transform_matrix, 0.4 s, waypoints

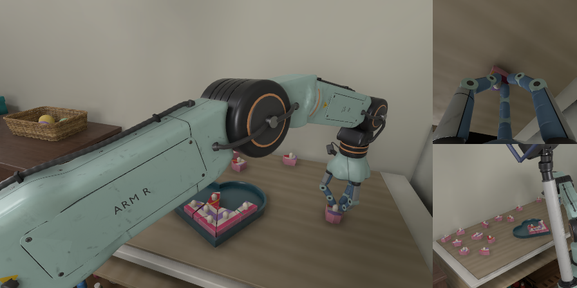R 539 -418 52, 4 -3 -100, -10 -99 2, 12, tips 0 -16 147, 12 7 146, -12 7 146. Base. Camera -73 -270 452, 87 28 -40, 32 -95 2
matrix: 0.994 -0.102 0.037 0.539 -0.101 -0.995 -0.027 -0.418 0.040 0.023 -0.999 0.052; gripper: 0.012; thumb: 0.000 -0.016 0.147; index: 0.012 0.007 0.146; middle: -0.012 0.007 0.146
base: 0.000 0.000 0.000

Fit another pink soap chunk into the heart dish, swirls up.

matrix: 1.000 -0.003 0.015 0.533 -0.003 -1.000 -0.006 -0.413 0.015 0.006 -1.000 0.072; gripper: 0.026; thumb: 0.000 -0.021 0.147; index: 0.018 0.010 0.146; middle: -0.018 0.010 0.146
